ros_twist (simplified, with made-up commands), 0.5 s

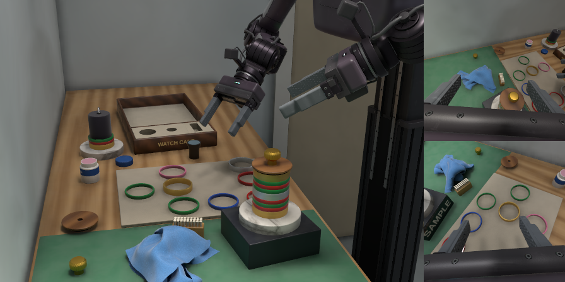R 434 -10 157, 68 27 -68, 37 -93 0, 82. L 458 333 322, 67 -51 -54, -61 -79 -1, 110. Base. Camera 922 1054 587, -37 -85 -37, -91 40 0

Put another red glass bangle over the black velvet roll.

right_twist: {linear: {x: -0.106, y: 0.195, z: -0.042}, angular: {x: -0.01, y: 0.00, z: 0.30}}
right_gripper: {position: 0.082}
left_twist: {linear: {x: 0.000, y: 0.001, z: 0.000}, angular: {x: 0.00, y: 0.00, z: 0.00}}
left_gripper: {position: 0.110}
cmd_vel: {linear: {x: 0.000, y: 0.000}, angular: {z: 0.000}}
